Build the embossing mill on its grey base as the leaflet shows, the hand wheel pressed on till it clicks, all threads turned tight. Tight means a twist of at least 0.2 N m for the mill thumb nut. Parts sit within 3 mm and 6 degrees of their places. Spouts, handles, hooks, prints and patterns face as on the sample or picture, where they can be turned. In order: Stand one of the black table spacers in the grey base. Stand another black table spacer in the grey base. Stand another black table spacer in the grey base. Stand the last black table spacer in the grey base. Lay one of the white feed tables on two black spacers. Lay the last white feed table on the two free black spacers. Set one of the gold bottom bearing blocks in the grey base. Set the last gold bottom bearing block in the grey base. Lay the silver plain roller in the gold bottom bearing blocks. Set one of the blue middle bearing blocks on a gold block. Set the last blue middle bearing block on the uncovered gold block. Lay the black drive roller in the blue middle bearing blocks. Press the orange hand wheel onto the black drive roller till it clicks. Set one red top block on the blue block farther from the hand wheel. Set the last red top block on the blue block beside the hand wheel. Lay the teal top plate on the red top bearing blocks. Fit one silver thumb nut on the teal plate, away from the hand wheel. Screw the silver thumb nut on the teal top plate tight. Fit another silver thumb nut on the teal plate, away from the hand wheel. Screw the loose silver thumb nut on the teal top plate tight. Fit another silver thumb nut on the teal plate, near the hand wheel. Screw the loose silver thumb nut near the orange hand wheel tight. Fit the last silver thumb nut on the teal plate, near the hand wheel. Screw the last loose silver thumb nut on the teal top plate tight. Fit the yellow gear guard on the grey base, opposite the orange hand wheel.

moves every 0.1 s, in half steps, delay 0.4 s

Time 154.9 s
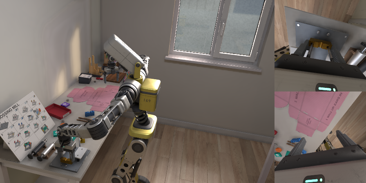C527 R458725722501600500586499551104e526681744 L409772531500600500403500524074e462686494

hold
hold
hold
hold
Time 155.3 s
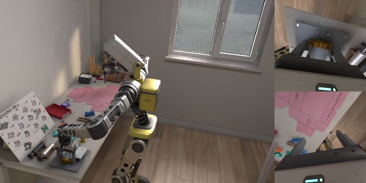C527 R458725722501600500586499551104e526681744 L409772531500600500403500524084e462686494

L500490500
L500476500
L500458500
L500440500
L500426500
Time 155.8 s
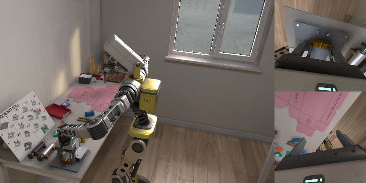C527 R458725722501600500586499551104e526681744 L409772531500600500403500524082e462686493

L500418502
L505424511500498500500
L509436523
L514460544500494498500
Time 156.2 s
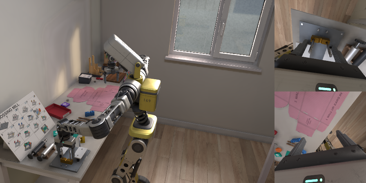C527 R458725722501600500586499551104e526681744 L409759531500600500403500524082e466683492

L519482567500490500508
L523500586500488500500
L525512596500488500500
L522518602500486498500e433520533
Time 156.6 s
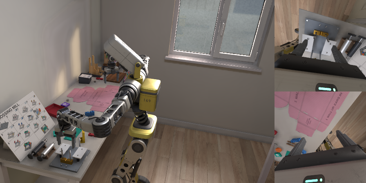C527 R458725722501600500586499551104e526681744 L411745537500600500402500522082e467681492

L516518603502486500500e425520546
L512516605502486500500
L514516605500486500500
L520516602500486500500
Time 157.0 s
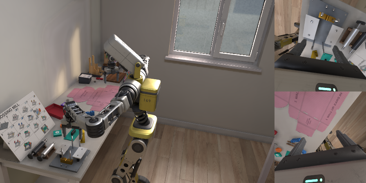C527 R458725722501600500586499551104e526681744 L416747557500600500401500512090e455686497

L529516599502486500500
L535516598502486500500
L541514596500486500500e446526585
L550514594500486500500e454526589
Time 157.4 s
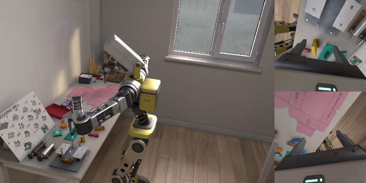C527 R458725722501600500586499551104e526681744 L420750580500600500400500502090e438692511

L555514588500486500500e463530590
L562516581500486498500e474532589
L564520575502486500500e482532588
L558528562502488500500
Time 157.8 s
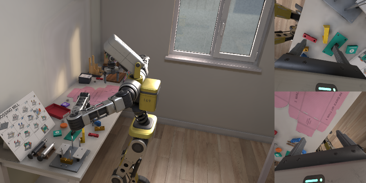C527 R458725723501600500586499551104e526681744 L429754602499600500400499491090e426698530

L548534549500492500500
L530540530500494500500
L516542516
L505532507
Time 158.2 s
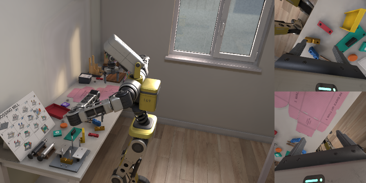C527 R458725723501600500586499551104e526681744 L442758618500600500402500481090e422706549

L502522500
L500510500
hold
hold
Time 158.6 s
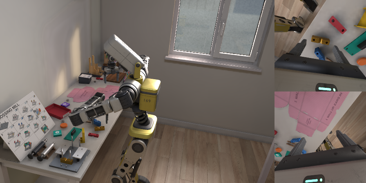C527 R458725722501600500586499551104e526681744 L447767623499600500402499478090e424711555

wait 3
L498506500
L496512501
L496522501500500498500
L498530502
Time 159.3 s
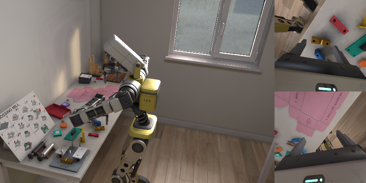C527 R458725722501600500586499551104e526681744 L447768623500600500402500479090e424712554

L498528500500498500500
L498518500
L500510500
hold
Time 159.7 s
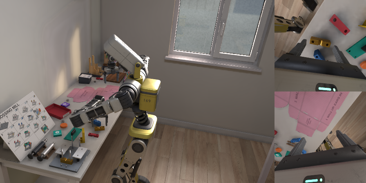C527 R458725722501600500586499551104e526681744 L446773623500600500402500478090e425714554

hold
L500498500500500500472
hold
hold
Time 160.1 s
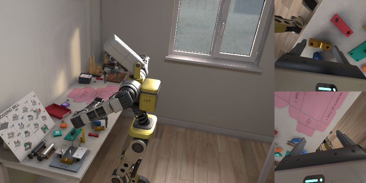C527 R458725722501600500586499551104e526681744 L446775623500600500402500478090e425715554

hold
hold
hold
L500490500
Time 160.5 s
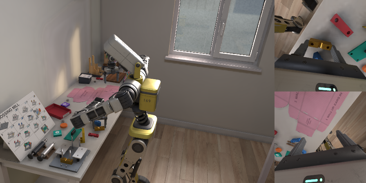C527 R458725722501600500586499551104e526681744 L446775623500600500402500478074e425715554

L500480500
L500462502
L498444500
L493434493500502500500
L484432484500504500500
L470442470500508500500
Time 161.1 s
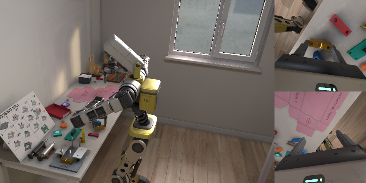C527 R458725722501600500586499551104e526681744 L446772623500600500403500478074e425714554

L458454456500512500500
L448466440500516500500
L441472429500518500500
L442476421500518500500e522458412
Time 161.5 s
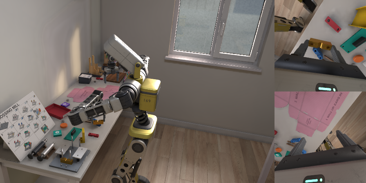C527 R458725723501600500586499551104e526681744 L442757619500600500402500481074e422706550

L447478418498518500500
L453478415498520500500
L457478413500520500500
L464476410500518502500
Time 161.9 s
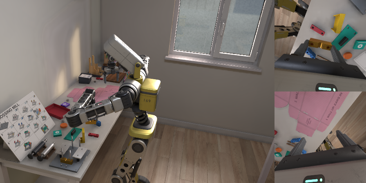C527 R458725722501600500586499551104e526681744 L430751604500600501400501494074e425698532

L472478407498518502500
L480480408498518500500
L487484416500518500500
L491492432500514500500
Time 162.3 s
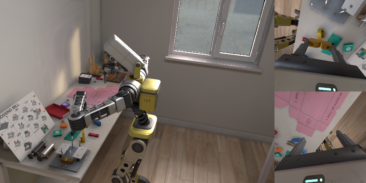C527 R458725722501600500586499551104e526681744 L420746585500600500400500509074e435691514

L495500451498510500500
L498506471498506500500
L500508486
hold
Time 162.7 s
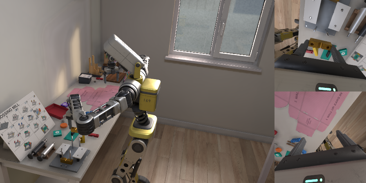C527 R458725722501600500586499551104e526681744 L417743567500600500402500521074e448687501

L500500500
hold
hold
hold
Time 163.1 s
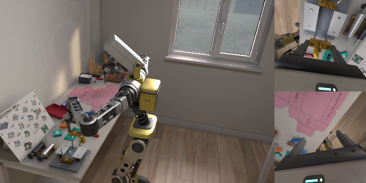C527 R458725722501600500586499551104e526681744 L417744562501600499403501524074e451686499

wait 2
L500500500
L500504500502500500500
L500508500
L500508498502498500500
L500508498
L500510500
L500510500
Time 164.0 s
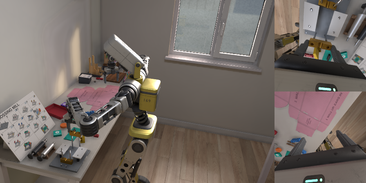C527 R458725722501600500586499551104e526681744 L417745562500600500403500524074e451687499

L500510500
L500508500
L500508500
L500510500
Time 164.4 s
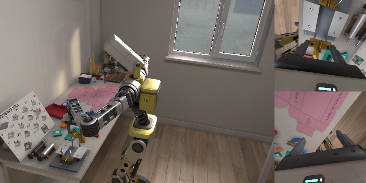C527 R458725722501600500586499551104e526681744 L417747562501600501403500523074e452687499

L500510500
L500510500
L500508500
L500508500
